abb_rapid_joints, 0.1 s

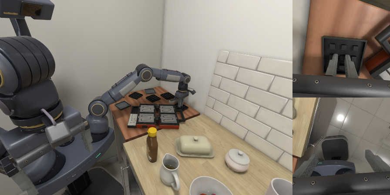R joints -20 17 11 71 -21 102 28, 423 -141 300, 0 0 -100, 0 -100 0, 110. L joints 43 42 -19 46 2 76 -73, 398 686 25, 0 1 -100, -29 -96 -1, 16. Torso joints 502. Base. Camera 677 -189 568, -50 72 -48, 82 57 0
T_ROB_R: MoveAbsJ [-19.7,16.6,10.6,71.3,-20.7,102.1,27.5], vmax, fine, tool0;
T_ROB_R: g_MoveTo 110.0;
T_ROB_L: MoveAbsJ [43.3,42.5,-19.1,46.1,1.7,75.7,-72.8], vmax, fine, tool0;
T_ROB_L: g_MoveTo 15.8;
Set_torso [501.6];
Set_base [0.0,0.0,0.0];

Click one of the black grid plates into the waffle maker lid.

T_ROB_R: MoveAbsJ [-19.7,16.6,10.6,71.2,-20.7,102.2,27.5], vmax, fine, tool0;
T_ROB_L: MoveAbsJ [43.2,42.2,-19.1,46.2,1.6,76.5,-72.8], vmax, fine, tool0;
T_ROB_L: g_MoveTo 16.0;
Set_base [0.0,-0.1,0.0];
